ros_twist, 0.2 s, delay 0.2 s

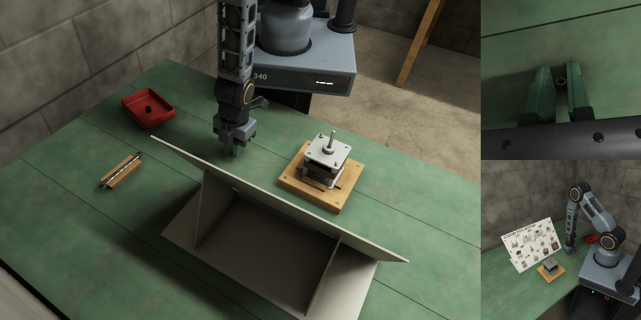R 347 -90 812, 0 0 -100, 42 91 0, 15. Base. Camera 967 16 1465, -66 -10 -74, -16 99 1

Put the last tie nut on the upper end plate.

twist: {linear: {x: 0.000, y: 0.000, z: 0.035}, angular: {x: 0.00, y: 0.00, z: 0.00}}
gripper: {position: 0.000}
cmd_vel: {linear: {x: 0.000, y: 0.000}, angular: {z: 0.00}}
